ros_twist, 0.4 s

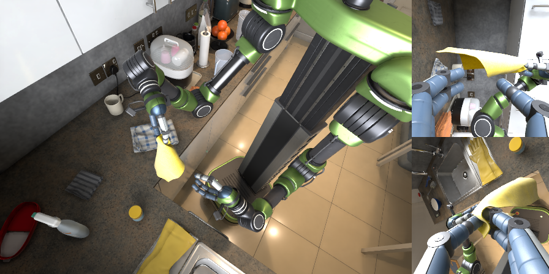R 562 -73 1333, 9 58 -81, 0 -81 -59, 0, tips 0 -4 145, 12 3 147, -12 4 147. L 510 62 1201, 49 -87 -4, -6 -7 100, 46, tips 0 32 145, 12 -31 147, -12 -31 147. Base. Camera 678 267 1903, -35 -42 -84, -84 53 9

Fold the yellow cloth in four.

right_twist: {linear: {x: 0.000, y: 0.000, z: 0.000}, angular: {x: 0.00, y: 0.00, z: 0.00}}
right_gripper: {position: 0.000}
right_thumb: {thumb_x: 0.000, thumb_y: 0.000, thumb_z: 0.000}
right_index: {index_x: 0.000, index_y: 0.000, index_z: 0.000}
right_middle: {middle_x: 0.000, middle_y: 0.000, middle_z: 0.000}
left_twist: {linear: {x: 0.000, y: 0.000, z: 0.000}, angular: {x: 0.00, y: 0.00, z: 0.00}}
left_gripper: {position: 0.046}
left_thumb: {thumb_x: 0.000, thumb_y: 0.000, thumb_z: 0.000}
left_index: {index_x: 0.000, index_y: 0.000, index_z: 0.000}
left_middle: {middle_x: 0.000, middle_y: 0.000, middle_z: 0.000}
cmd_vel: {linear: {x: 0.000, y: 0.000}, angular: {z: 0.000}}
